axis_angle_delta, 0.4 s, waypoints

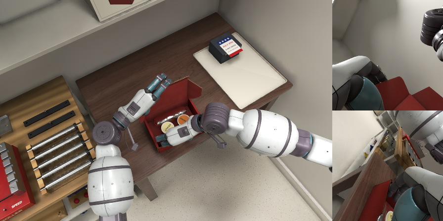R 582 -92 822, 41 -3 -91, 15 99 4, 75, tips 21 10 153, 30 106 154, 6 106 155. L 704 -112 997, 40 -82 -42, 9 49 -86, 80, tips 26 -9 153, 29 -110 154, 6 -108 154. Base. Camera 263 86 1754, 42 -20 -89, -51 -86 -5

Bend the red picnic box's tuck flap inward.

right position: 0.0 0.0 0.0; rotation: 0.06 0.12 0.99 0.6; gripper: 7.5; thumb: 0.0 0.1 0.0; index: 0.0 0.0 0.0; middle: 0.0 0.0 0.0
left position: -1.3 -0.2 -1.2; rotation: 0.14 -0.99 -0.09 17.4; gripper: 8.7; thumb: -1.3 0.7 -0.1; index: 0.1 0.0 0.0; middle: 0.0 -0.1 0.0
base: 0.0 0.0 0.0
